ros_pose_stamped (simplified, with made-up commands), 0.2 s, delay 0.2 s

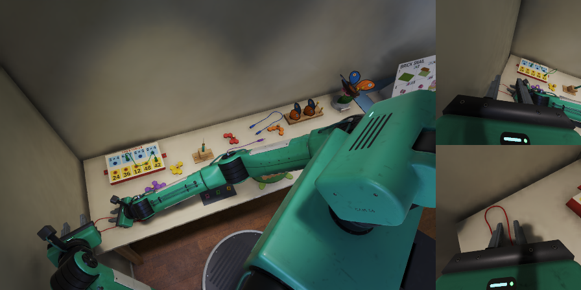R 662 237 20, 60 44 -67, 59 -81 0, 24. L 581 323 356, 75 -28 -59, -35 -94 1, 35. Base. Camera 181 268 1108, 27 -46 -85, -80 -60 6
right_pose: {position: {x: 0.6617, y: 0.2368, z: 0.0198}, orientation: {x: -0.868, y: -0.283, z: -0.388, w: 0.126}}
right_gripper: {position: 0.0236}
left_pose: {position: {x: 0.5809, y: 0.3226, z: 0.3558}, orientation: {x: 0.879, y: -0.155, z: 0.443, w: 0.083}}
left_gripper: {position: 0.0350}
base: {forward: 0.0000, left: 0.0000, turn_left: 0.000}

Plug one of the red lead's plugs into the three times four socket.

right_pose: {position: {x: 0.6617, y: 0.2373, z: 0.0159}, orientation: {x: -0.868, y: -0.283, z: -0.388, w: 0.125}}
left_pose: {position: {x: 0.5810, y: 0.3230, z: 0.3555}, orientation: {x: 0.879, y: -0.155, z: 0.443, w: 0.083}}
